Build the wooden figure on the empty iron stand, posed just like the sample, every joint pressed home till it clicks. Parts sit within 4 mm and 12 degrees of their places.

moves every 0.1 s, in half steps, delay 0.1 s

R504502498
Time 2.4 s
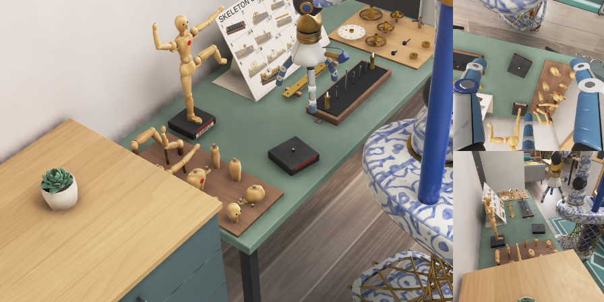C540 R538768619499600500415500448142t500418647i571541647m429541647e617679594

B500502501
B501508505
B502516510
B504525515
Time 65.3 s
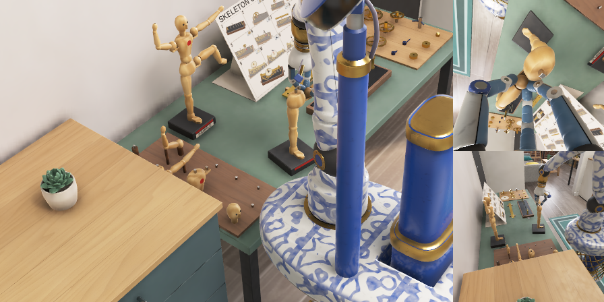C540 R538788648499599515431488571011t500471646i503503646m492502646e546681568

R504518498t500522491i475484478m526487480
R502522497500502500500t500525489i472482474m529486476
Rt500527487i470481470m532484472
R500516497t500528486i469480468m533483470
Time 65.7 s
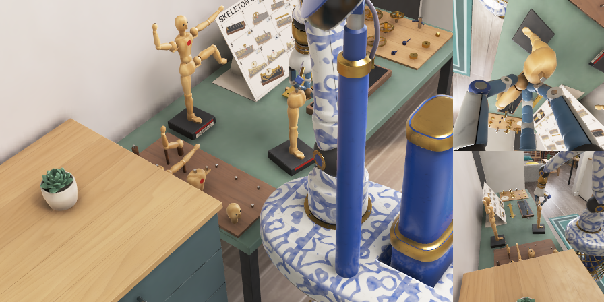C540 R538789649500599516431488571011t500471646i502503646m492502646e545681568

R500504497
R500494497
R501494498
R502496497
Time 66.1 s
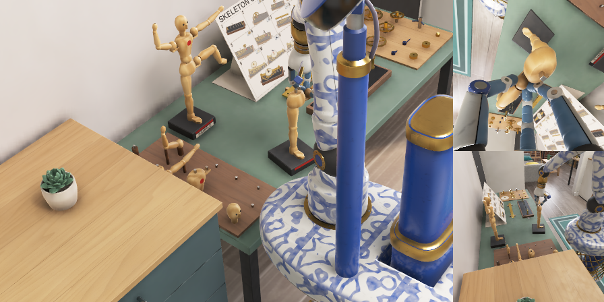C540 R538788649500599515431489571011t500472646i502503646m492502646e545681568

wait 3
R503500500t500514495i482489487m519491488
Rt500499500i499500500m501500500
Ri501500500m499500500
Rt500499500i501500499m499500499
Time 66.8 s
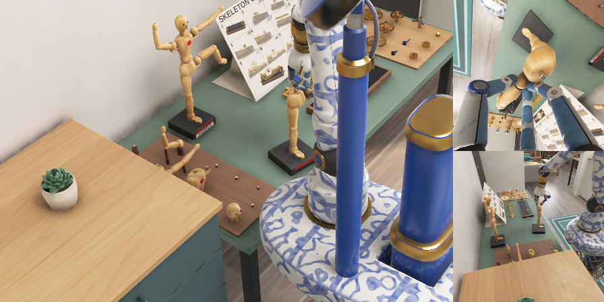C540 R538788649499599515431488571014t500470646i503504647m491502647e546681568

Rt500499500i501500499m499501499
Rt500498500i502501499m499501499
Rt500491500i511506500m490507500
Rt500484500i520511500m481513500
Rt500487500i523512500m481513500
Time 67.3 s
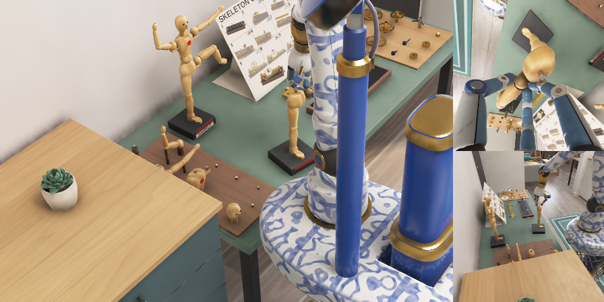C540 R538788648499599515431488572033t500461646i513509646m483508646e546681568

Rt500494500m487509500
R504500498t500501500i510505500
R504486498t500504500
R501464498t500504500
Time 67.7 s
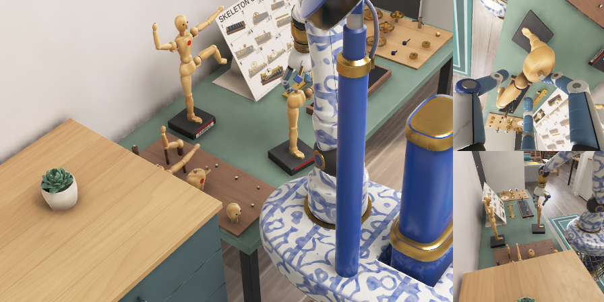C540 R538788648499599515431488572059t500455646i529517646m470517646e546681567

R492434497500496500500t500504500
R476418493500492500500t500504500
R438442488501482498500t500505500
R401480481501472496500t500505500
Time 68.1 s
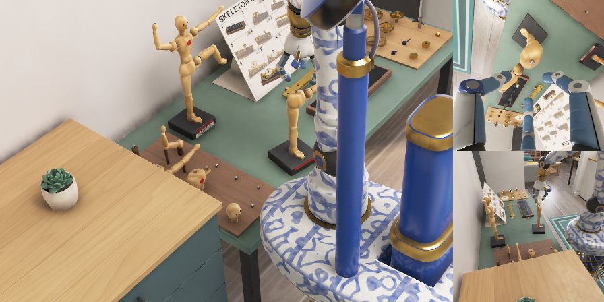C540 R534774648499599516428488569057t500460646i530518646m470517646e548679561

R380508479499466494500
R379516478500466497500
R380520476500466497500
R378520475500464497500
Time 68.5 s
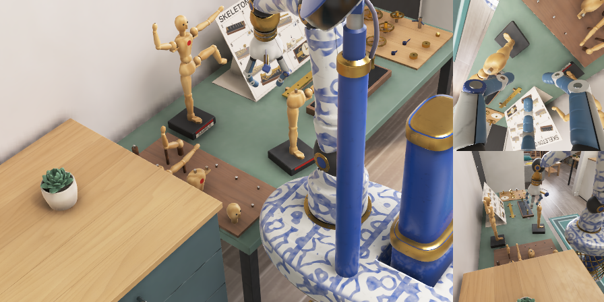C540 R506776643499599515412492547054t500464646i530518646m470517646e543680563

R378520475501464498500
R380520476501466498500
R380520476501466498500
R380522476500464497500
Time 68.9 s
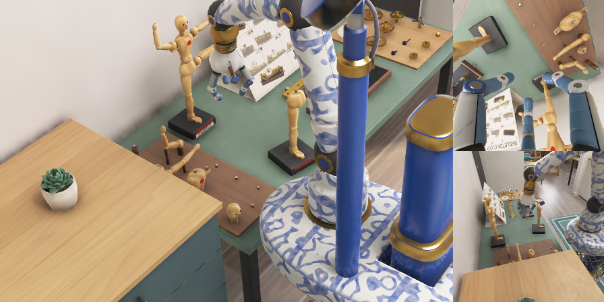C540 R483779638498599515404494527054t500465646i530518646m470517646e535682566

R380520476500464497500
R379520478501466498500
R379520478501466498500
R381522477501466498500
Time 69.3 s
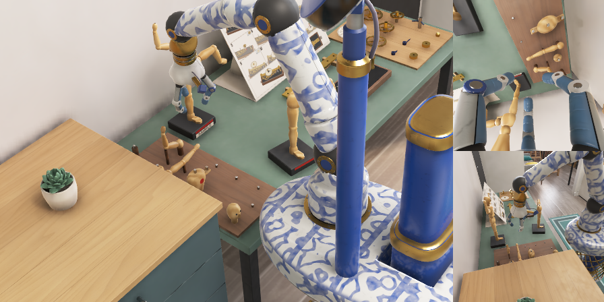C540 R454783633498599514400498499054t500465646i530518646m470517646e518690573

R386532478501466498500
R395548479503468500500
R427580485502478501500
R463608491502488501500
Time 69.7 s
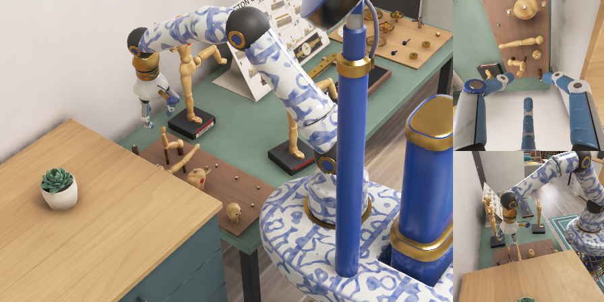C540 R433791629497599514402500479054t500465646i530518646m470517646e506698577

R490624497
R502624501
R506612502500500503500
R507594500
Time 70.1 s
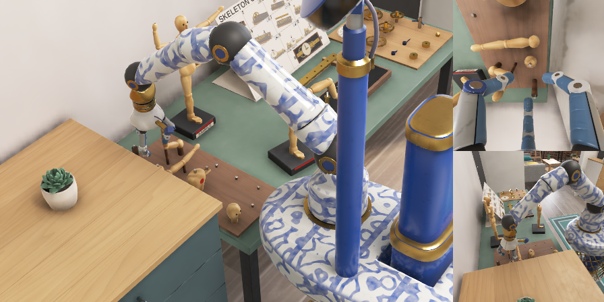C540 R430816629497599514403500475054t500465646i530518646m470517646e497708581

R507564500
R506536499
R506514499
hold
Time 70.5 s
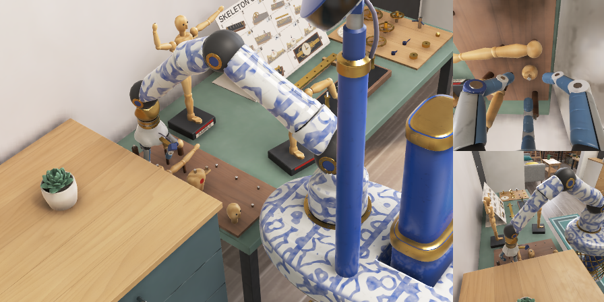C540 R430828629496599514403500475054t500465646i530518646m470517646e492715584

hold
hold
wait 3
R501508498500494500500t500504500i497498500m503499500
R501516498498488499500i495497499m505497499
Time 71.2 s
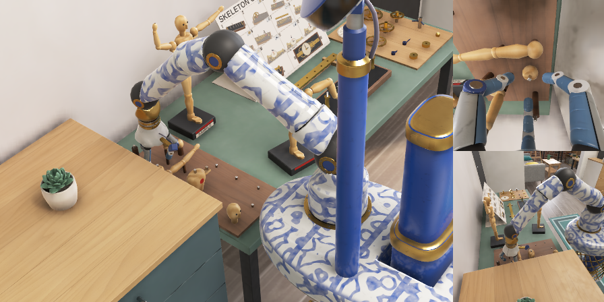C540 R430828629496599514403499474053t500465646i530517646m470517646e492715584

R501532498498488499500t500501500i499499500m501500500
R503542500500492500500t500502499i497498499m503498499
R502540497t500509498i490494497m510494497
R502530497500498500500t500502500i497498500m503499500
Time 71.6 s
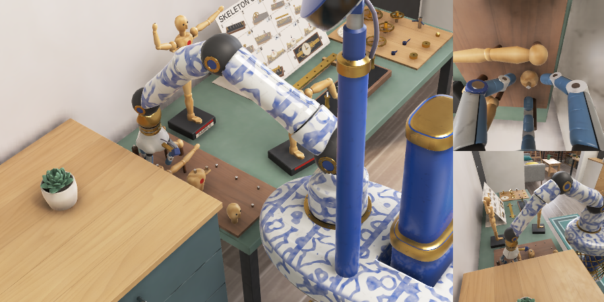C540 R430835629495599513405500468043t500470645i525514645m475514645e490719587

R504516498t500507498i491495497m509495497
Rt500495502i506503502m494503502
Rm494503502
Rt500495502
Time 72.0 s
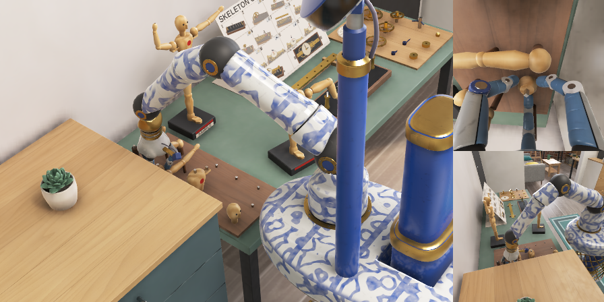C540 R430837629496599513405500468041t500470646i524514646m476514646e490721587

Rt500502500i499499501m501500501
Rt500509500i492496500m508496500
Rt500502499i498499499m502499499
Rt500507498i491495497m509495497
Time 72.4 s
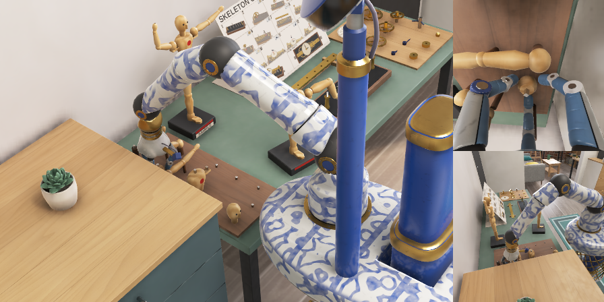C540 R430837629496599513405500468034t500475647i521512646m478513646e490721587

Rt500503500i497498500m503498500
Ri498499501
Rt500501500i498499500m502499500
Rt500507497i490494495m510494495
